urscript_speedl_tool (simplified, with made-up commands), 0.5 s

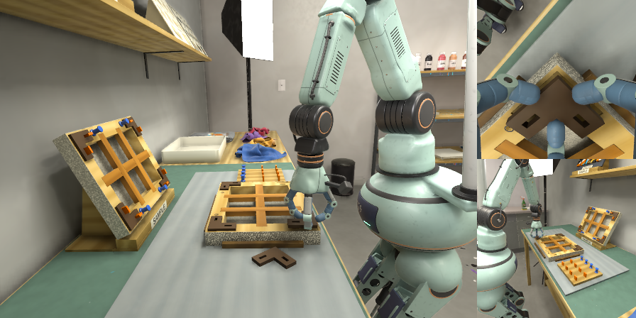R 160 340 637, 0 100 0, -98 0 -21, 35, tips 0 -25 132, 22 11 132, -23 13 132. Base. Camera 398, -1 26 97, 100 4 0

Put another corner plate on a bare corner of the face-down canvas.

speedl(in_tool([0.002, -0.002, 0.015, 0.01, 0.03, -0.05]), a=5)
rq_move(220)
set_thumb([0.000, -0.002, 0.001])
set_index([-0.001, 0.002, 0.001])
set_middle([-0.002, 0.002, 0.002])
set_base([0.000, 0.000, 0.000])
